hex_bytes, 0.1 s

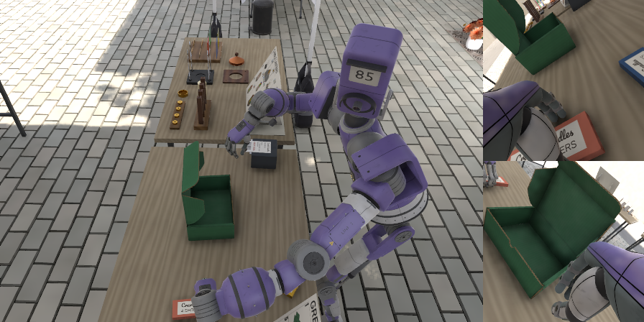R 3 944 1090, 0 100 0, -88 0 -47, 12, tips 15 33 124, 22 61 126, 4 60 126, -13 61 121. L -81 1091 548, 0 100 1, 19 1 -98, 71, tips 15 -4 125, 21 -89 125, 4 -91 125, -12 -91 121. Base. Camera 1108, 1 67 74, 100 -1 0

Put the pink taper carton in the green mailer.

800800800800800800DEA8008008008008008008008008008008008008008008008008008004368008257FF8007E57FD800800800800800800800800800
